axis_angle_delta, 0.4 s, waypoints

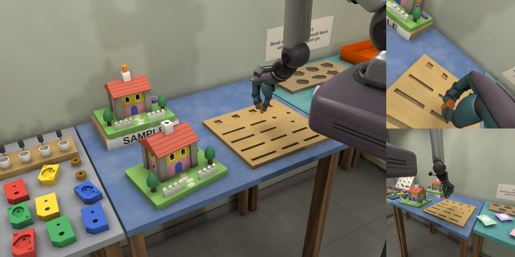R 458 -105 107, 0 0 -100, 97 -25 0, 10, tips 15 32 125, 24 55 126, 6 58 126, -10 41 59, -22 40 54. Base. Camera -181 748 671, 64 -56 -52, -67 -74 -4

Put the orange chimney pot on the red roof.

position: 3.3 15.0 5.2; rotation: -0.80 0.60 0.02 0.1; gripper: 0.0; thumb: 0.1 0.7 -0.2; index: 0.0 -0.4 -0.1; middle: 0.0 -0.4 -0.1; ring: 0.0 0.0 0.1; little: 0.0 0.0 0.1
base: 0.0 0.0 0.0
